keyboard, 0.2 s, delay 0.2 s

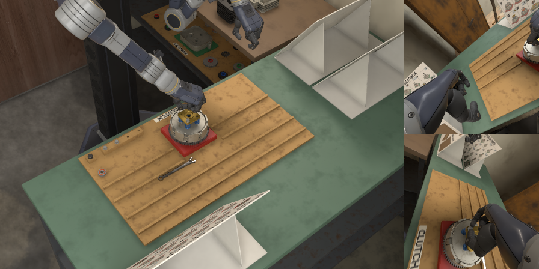R 5 1195 1114, 4 100 1, 99 -4 13, 0, tips 18 35 105, 19 56 108, 7 44 64, -10 41 57, -22 41 52. L 179 1101 1332, 0 100 0, -62 0 79, 24, tips 16 -20 106, 16 -74 108, 6 -44 74, -10 -40 66, -22 -39 59. Base. Camera 1303, 3 76 65, 100 -3 0

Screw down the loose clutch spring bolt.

R> a2 e15
